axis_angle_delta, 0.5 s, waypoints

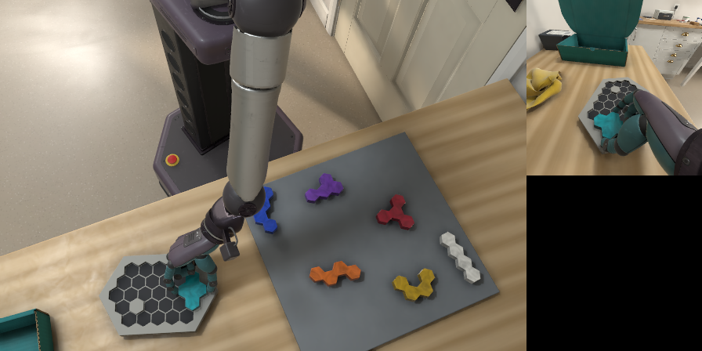R 487 -378 36, 44 -28 -85, -54 -84 0, 37, tips 15 11 124, 15 81 126, 6 45 63, -10 43 56, -22 42 51. Base. Camera 740 -391 1049, -33 24 -91, 59 81 0

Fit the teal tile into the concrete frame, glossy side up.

position: 0.0 0.1 1.0; rotation: 0.30 0.60 0.74 0.7; gripper: 4.5; thumb: -0.1 -0.6 0.0; index: 0.0 0.4 0.0; middle: 0.0 -0.2 1.0; ring: 0.0 -0.3 0.8; little: 0.1 -0.3 0.7
base: 0.0 -0.1 0.0
